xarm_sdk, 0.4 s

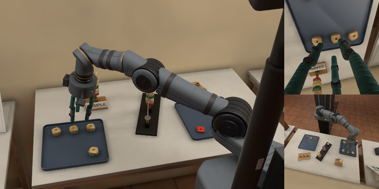R 572 511 95, 16 15 -98, -58 81 3, 50. Base. Camera -481 524 939, 79 -20 -58, -23 -97 2
arm.set_servo_cartesian([571.5, 510.7, 94.6, 178.2, 12.7, -145.0])
arm.set_gripper_position(334)
base.move(0.0, 0.0, 0.0)

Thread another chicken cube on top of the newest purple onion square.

arm.set_servo_cartesian([569.4, 531.2, 62.3, 177.8, 14.0, -144.0])
base.move(-0.1, 0.0, 0.0)
